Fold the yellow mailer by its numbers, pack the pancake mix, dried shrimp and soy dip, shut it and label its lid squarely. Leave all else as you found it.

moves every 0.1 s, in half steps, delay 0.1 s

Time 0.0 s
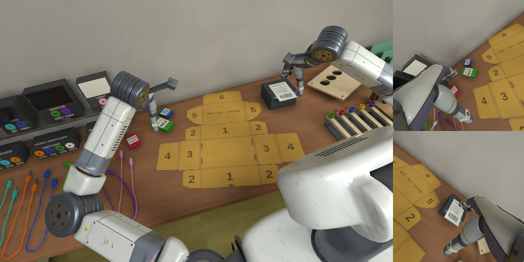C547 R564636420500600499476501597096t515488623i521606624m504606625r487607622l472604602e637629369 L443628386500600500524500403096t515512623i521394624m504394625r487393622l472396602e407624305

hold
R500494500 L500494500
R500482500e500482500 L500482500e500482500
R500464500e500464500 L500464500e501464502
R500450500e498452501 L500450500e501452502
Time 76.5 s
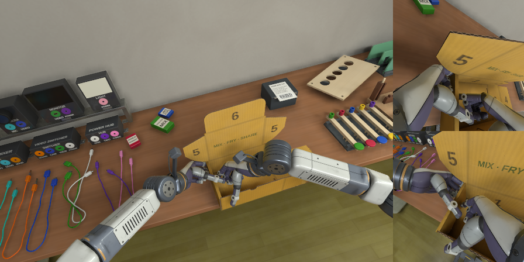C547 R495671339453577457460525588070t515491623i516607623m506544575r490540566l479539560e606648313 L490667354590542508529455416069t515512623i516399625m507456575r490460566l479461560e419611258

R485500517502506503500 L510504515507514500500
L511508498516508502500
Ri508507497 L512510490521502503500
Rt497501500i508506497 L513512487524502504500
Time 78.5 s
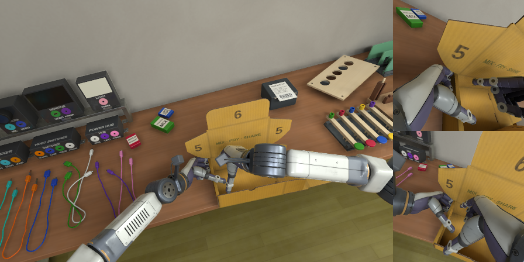C547 R497655345463593493484502599071t515488623i515605624m506544575r490540566l479539560e599634318 L491668357589544511524475406068t520513623i516405626m506456575r490460566l479461560e419618258

Li500502501
Lt477488500
hold
Lt476487500
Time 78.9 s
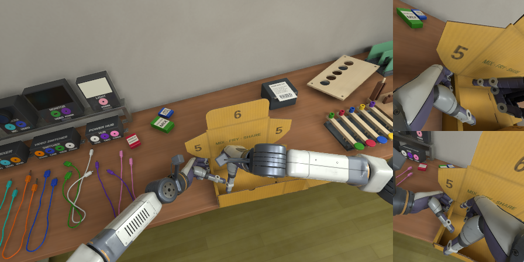C547 R497655345464593493484501599071t515488623i515605624m506544575r490540566l479539560e599633318 L491668357589544511524475406069t519514623i516403626m506456574r490460566l479461560e419617258

Lt476487499i500502500
Lt476487499
Li499501500m501500500
Lt477489499
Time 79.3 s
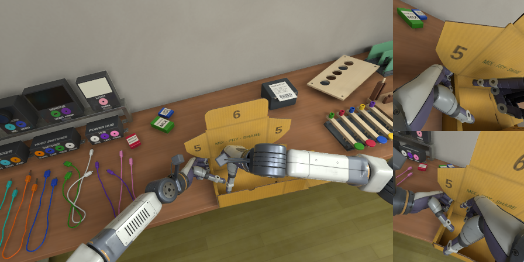C547 R497655345463593493484501599071t515488623i515605624m506544575r490540566l479539560e599633318 L491668357589544511525474407066t517512623i516404626m506457574r490460566l479461560e419617258

hold
Lt478489499m500501501
Lt478489499
hold
Lt478489499
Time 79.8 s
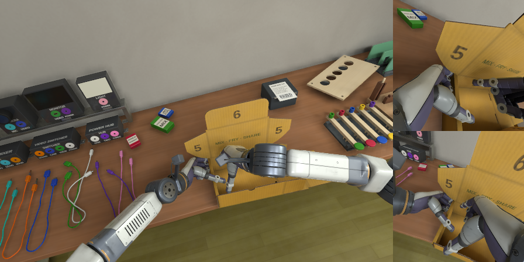C547 R497655345463593493484501599071t515488623i515605624m506544575r490540566l479539560e599634318 L491668357589544512525475407067t517512623i515403626m507457574r490460566l479461560e419617258

Lt478488499m499500501
Lt478489499
Lt478491498i501501500
hold
Lt479493498
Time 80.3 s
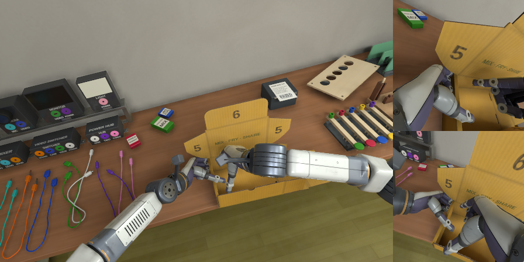C547 R497655345463593493484501599071t515488623i515605624m506544575r490540566l479539560e599633318 L491668357589544512525475407065t517510623i515404626m506457574r490460566l479461560e419617258

Lt479494497
Lt479494498
hold
L505520492m500500502
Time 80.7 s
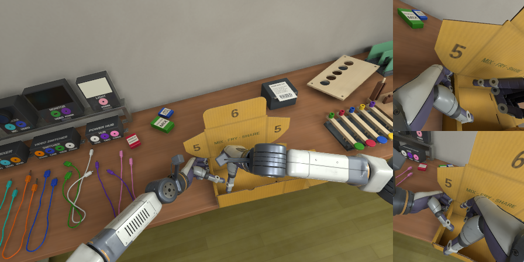C547 R497655345464593493484501599071t515488623i515605624m506544575r490540566l479539560e599633318 L490668357589545512525475407065t516510623i516404626m506457573r490460566l479461560e419617258

Li500502501m500500503
Lt481494499
Lt482494499
Lt483494499m501500503
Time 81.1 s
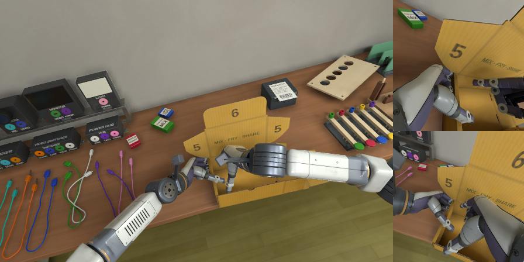C547 R497655345464593493484501599071t515488623i515605624m506544575r490540566l479539560e599633318 L490668357589545512525475407067t517511623i516403626m506457574r490460566l479461560e419617258

Lt483493499i499503500
Lt483494499
Lt484495499
Lm499499503
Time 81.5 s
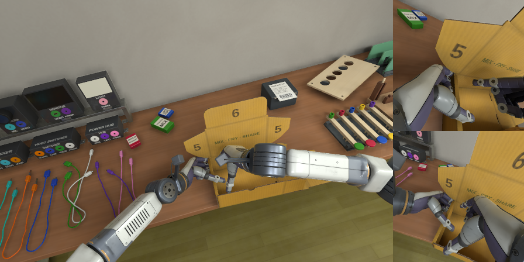C547 R497655345464593493484501599071t515488623i515605624m506544575r490540566l479539560e599633318 L491668357589545512525475406065t518510623i515404626m507457574r490460566l479461560e419617258

hold
Lt484496499
Lt484496499i500502501
Lt484496499m500499502
Lt484496499
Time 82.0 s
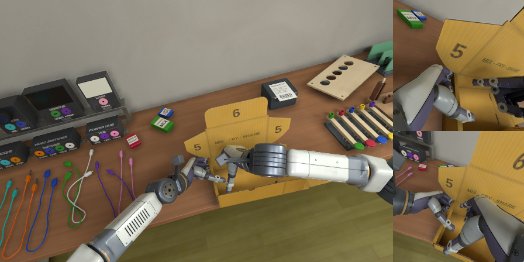C547 R497655345464593493484501599071t515488623i515605624m506544575r490540566l479539560e599633318 L491668357589545512525475406065t519510623i515403626m506457574r490460566l479461560e419617258

hold
Lm500499502
hold
R497504502t500505501i500495501 Lt484496499i500503500
R488504503499500496500t500511501i500488501 Lt485496499m500499502
R479504501502500492500t500508501i500489501 Li500502500
R474504500503500491500t500505500i500498499e467478500 Lt485496500
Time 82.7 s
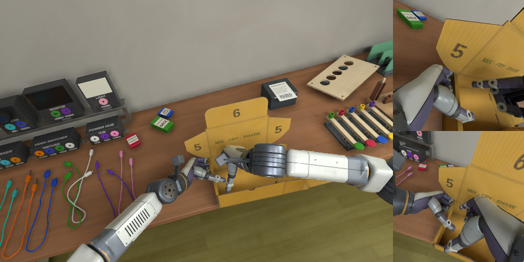C547 R496656345465593493484502599058t515496624i515594626m506544575r490540566l479539560e596633317 L491668357589545512525475406064t519509623i516404626m506456574r490460566l479461560e419618258

R474506500503500491500t500501500e469472501 Lt486497500i500502501
R475506502501502490500t500507501i500495501m500500499r500500499l500500499e469466501
R477506501501502490500t500503500i500497500m500500499r500499500e468468499 Lt485496499
R478508500502500492500t500506501i500494501r500500499e477476498
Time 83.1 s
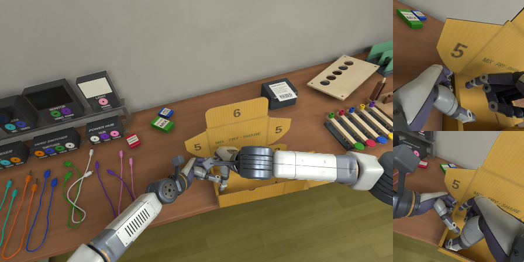C547 R492656345471595494484501599054t515500625i515593626m506544574r490540566l479539560e592628318 L491668357589545512525476406067t521511623i516402626m506456574r490460566l479461560e419618258

R484514501501500494500t500511500i500489500m500500497r500500497l500500498e484484498
R491522504t500501500i500499500m500500501r500501500l501500500e493488500 Lt486497499
R495526503t500504500i500497500m500500499r500500499l500500499e498492501
R498528501t500493499i500508499m500500502r500500502l500500502e504492502 Lt487497500i499502500
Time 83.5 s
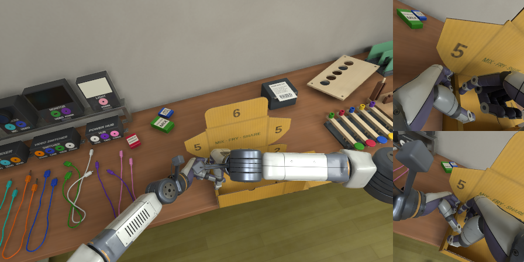C547 R489658345474597495485501599040t515509625i515584626m506544572r490540564l479539558e588624317 L491668357589545512525476406065t520509623i516403626m506456574r490460566l479461560e419618258

R498530501t500494499i500508499e506498501 L503516493502502499500
R498534501t499492499i500509499e503502501 L503512498492498498500
R498538501t498492499e500504500 L498506504481494496500i499501500
R497538499t498492499i500506499e497504499 L477498515475498498500m500500502
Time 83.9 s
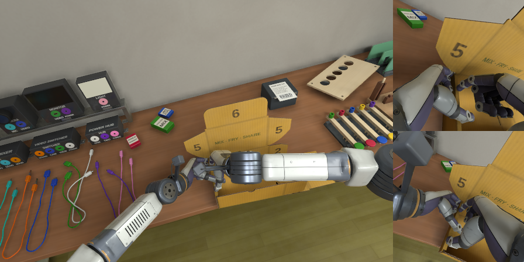C547 R489660345474596496485500599046t517506624i515590626m506544574r490540566l478539560e589622318 L491668357589545511525474407064t517509623i516404626m506456574r490460566l479461560e419617258

R497538499t497491499i499505499 L453490523474506500500
Rt496490500 L436482504485516510500i499497500
Rt495490500 L436478472499522517500t499500500i500492499m500500499
Ri497500500 L446476442511524524500t501500500i501492498
